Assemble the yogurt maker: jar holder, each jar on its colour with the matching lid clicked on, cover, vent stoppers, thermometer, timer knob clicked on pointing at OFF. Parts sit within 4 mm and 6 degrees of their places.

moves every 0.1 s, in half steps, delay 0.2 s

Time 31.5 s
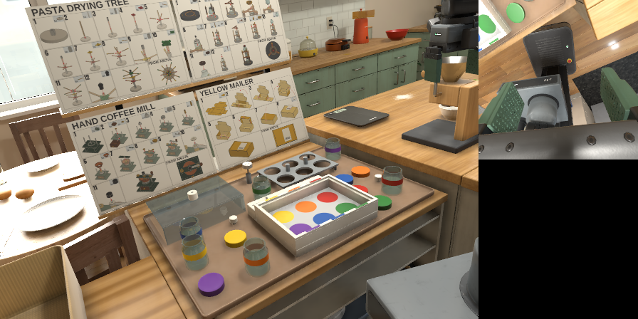C523 R618550443501600500598499521094e603500359

hold
B503500505
B512500519
B522501538
R496502505 B531502554
B536502561
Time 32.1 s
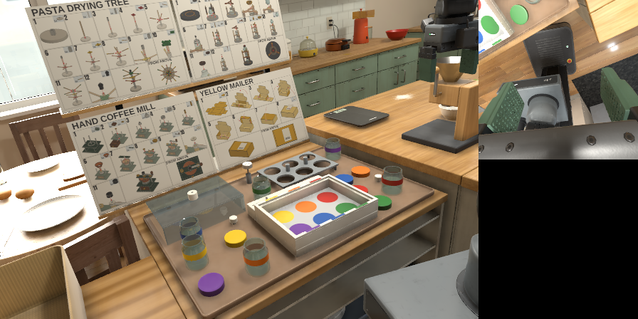C523 R611550448501600500597499526094e601500364

B537502560
B533502555
B526501544
B517501527
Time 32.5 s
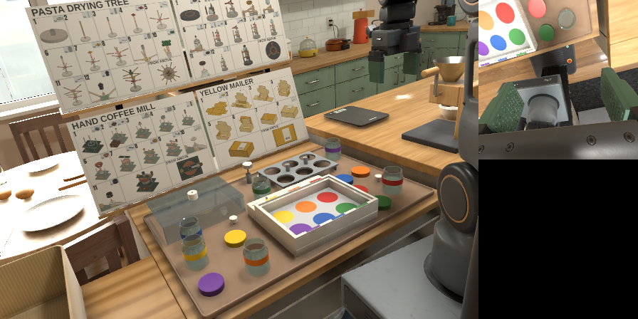C523 R586550462501600500590499543094e591500377

hold
R504498498
hold
hold
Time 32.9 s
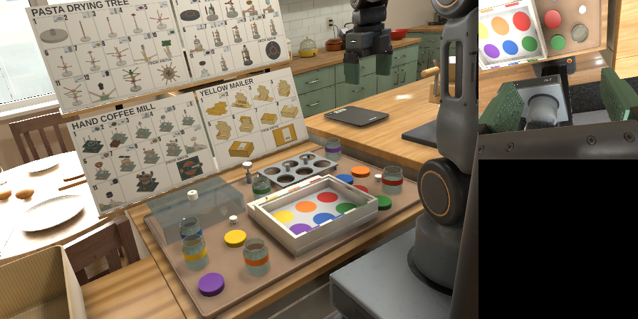C523 R580550465501600500588499547094e588500381

hold
hold
R496506505500500500460
R489516514500500500460
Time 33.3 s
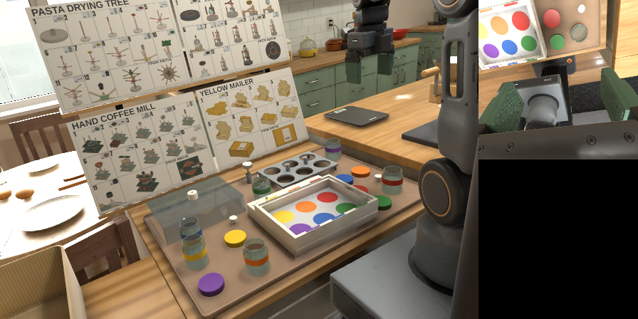C523 R580550465501600500588499547094e588500380

R479534530500500500460
R470550545
R461566556500500500460
R456574562500500500460
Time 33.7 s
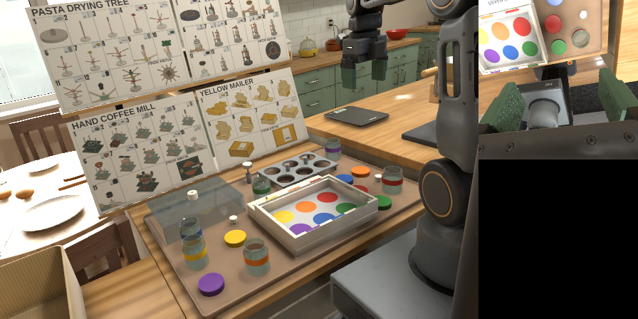C523 R575557471501600500588499547081e587501387

R454576565502500501460
R454576565502500501465
R454578565
R454576565
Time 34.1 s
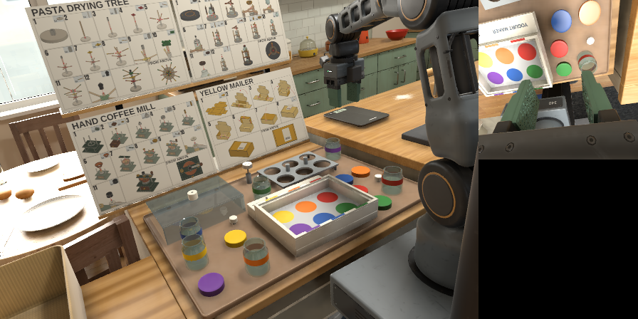C523 R565573485501600500588499547045e582506404

R455576567
R455576567
R454578565
R455578564
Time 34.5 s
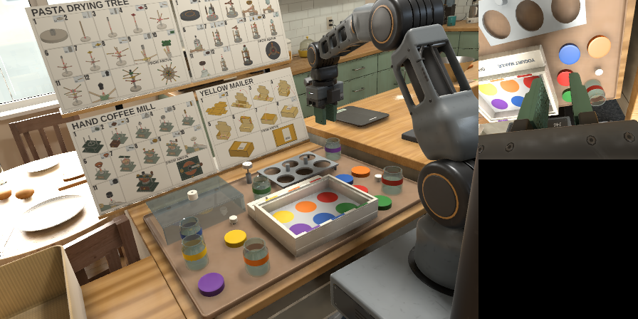C523 R555590499501600499588499548028e576517420

R457580561
R464580553
R473574537
R484562523
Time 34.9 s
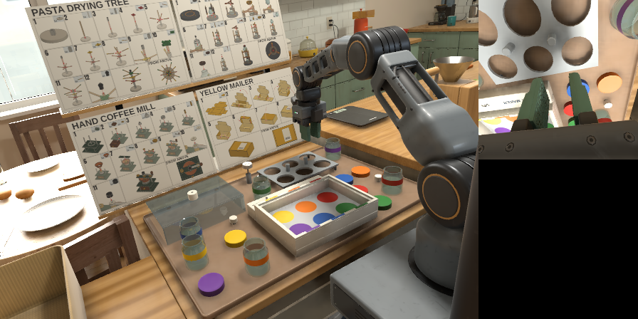C523 R546607512501600500588499548028e570533434

R493538509
R498512503
hold
hold
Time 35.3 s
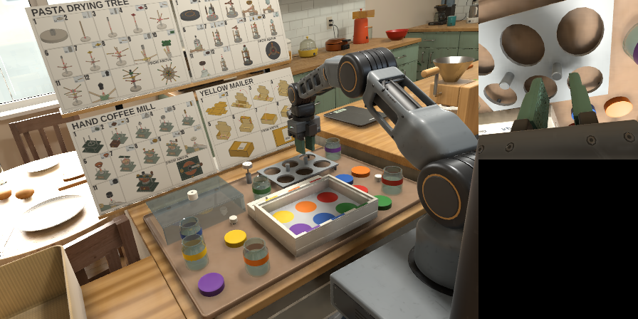C523 R544616515501600500588499548028e568540438

hold
hold
R502500501499500502500
R502500501
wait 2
